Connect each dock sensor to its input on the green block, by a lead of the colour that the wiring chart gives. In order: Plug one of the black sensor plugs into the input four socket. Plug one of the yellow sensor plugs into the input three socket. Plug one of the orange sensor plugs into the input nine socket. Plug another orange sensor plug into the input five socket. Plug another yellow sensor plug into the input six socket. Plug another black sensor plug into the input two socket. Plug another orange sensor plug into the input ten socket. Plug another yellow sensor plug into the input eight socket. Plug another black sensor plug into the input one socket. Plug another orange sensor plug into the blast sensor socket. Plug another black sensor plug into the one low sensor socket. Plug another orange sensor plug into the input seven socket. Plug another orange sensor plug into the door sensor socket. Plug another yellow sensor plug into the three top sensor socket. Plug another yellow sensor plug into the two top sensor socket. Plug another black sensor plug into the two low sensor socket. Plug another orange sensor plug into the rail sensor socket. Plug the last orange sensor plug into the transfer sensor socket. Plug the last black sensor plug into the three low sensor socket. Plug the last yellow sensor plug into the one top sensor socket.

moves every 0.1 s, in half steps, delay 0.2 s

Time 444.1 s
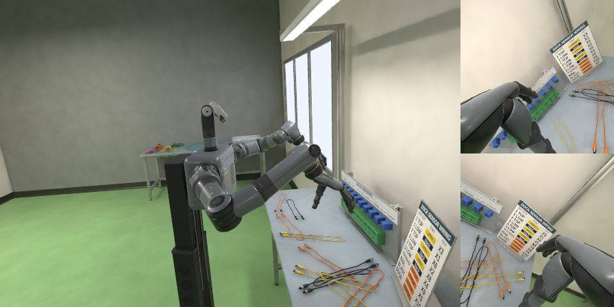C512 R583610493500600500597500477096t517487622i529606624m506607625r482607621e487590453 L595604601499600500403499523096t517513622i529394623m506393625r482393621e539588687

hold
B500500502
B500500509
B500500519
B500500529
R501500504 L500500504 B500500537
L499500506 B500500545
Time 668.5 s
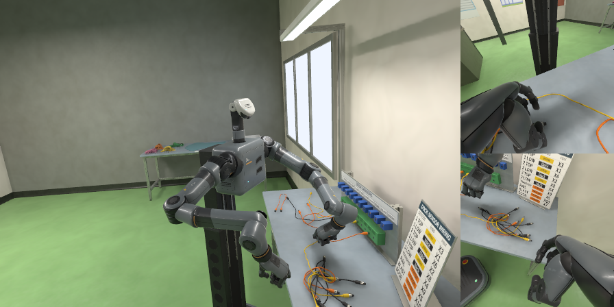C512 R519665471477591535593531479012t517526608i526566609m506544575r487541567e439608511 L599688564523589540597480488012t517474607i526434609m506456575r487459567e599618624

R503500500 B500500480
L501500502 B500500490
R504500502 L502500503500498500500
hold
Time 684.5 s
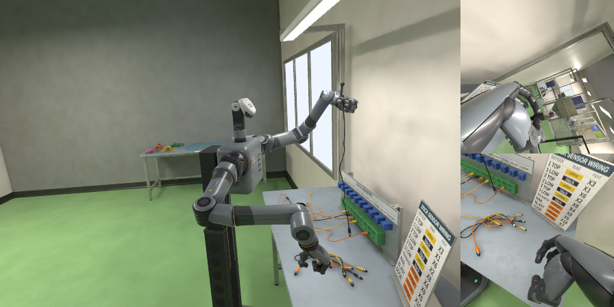C512 R561665484468591528595532506012t517526608i526566609m506544575r487541567e468608501 L630527587433491426433467566001t517468608i525445609m506455564r486457557e602578695

R497500497 Li499507496
R495500495 L496498493
Lt502492497
hold
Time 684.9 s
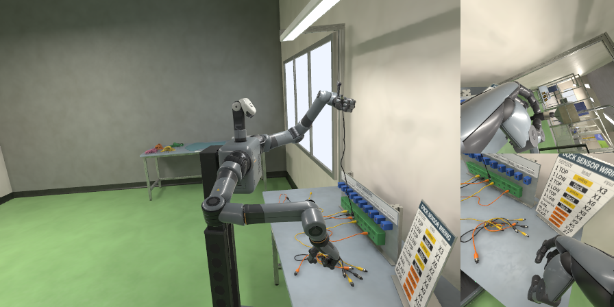C512 R567664487467591526594532510012t517526608i526566609m506544575r487541567e476608499 L631527593437491423429467562001t517468607i525445609m506455564r486457557e597578702

R501500502 Li499508495
hold
hold
Lt502491497
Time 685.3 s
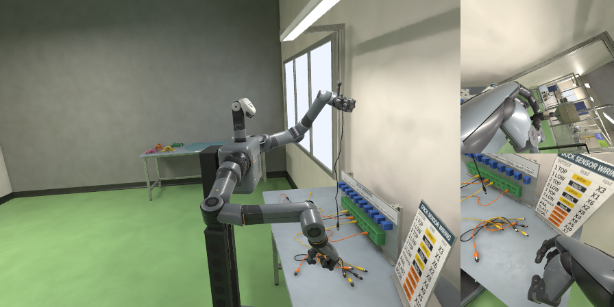C512 R566665487467591526594531510012t517526608i526566609m506544575r487541567e476608499 L631527593436491424430467563001t517468607i525445609m506455564r486457557e597578701

hold
hold
Lt503491496i499509494
hold
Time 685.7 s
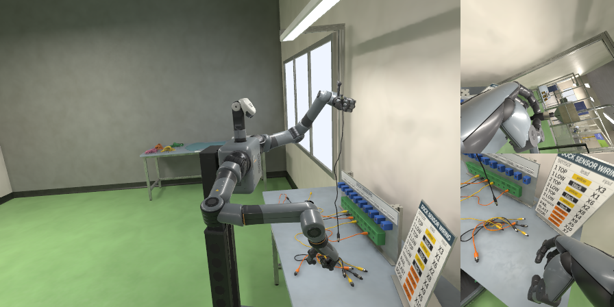C512 R566665487467591526594531510012t517526608i526566609m506544575r487541567e476608499 L631527592436491424430467563001t516467608i525445609m506455564r486457557e597578701

hold
hold
hold
hold
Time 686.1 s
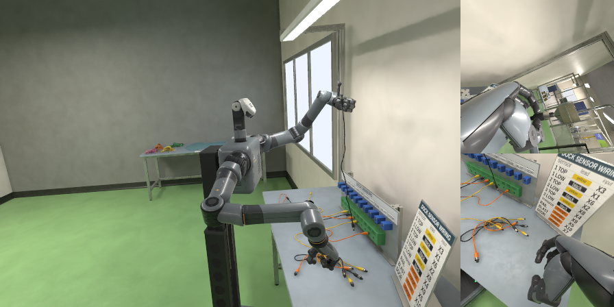C512 R567665487467591526594531510012t517526608i526566609m506544575r487541567e476608499 L631527593436491423430467563001t517467607i525445609m506455564r486457557e597578701

hold
hold
hold
hold
